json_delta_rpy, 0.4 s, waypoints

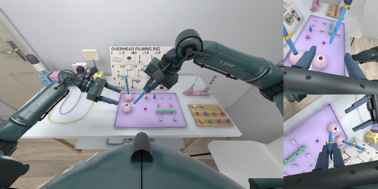R 410 -26 221, 15 46 -88, 30 82 48, 11. L 429 121 151, 0 -86 -52, -100 0 0, 70. Base. Head 0 46. Camera 110 0 492, 70 0 -72, 0 -100 0

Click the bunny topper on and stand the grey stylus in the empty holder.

{"right": {"position": {"x": 5.5, "y": 64.3, "z": 10.2}, "rotation": {"roll": -14.5, "pitch": 5.3, "yaw": -34.7}, "grip": 0.05}, "left": {"position": {"x": 2.2, "y": 45.8, "z": 2.8}, "rotation": {"roll": 8.8, "pitch": -0.1, "yaw": 0.1}}, "base": {"forward": -0.1, "left": 0.0, "turn_left": 0.0}}
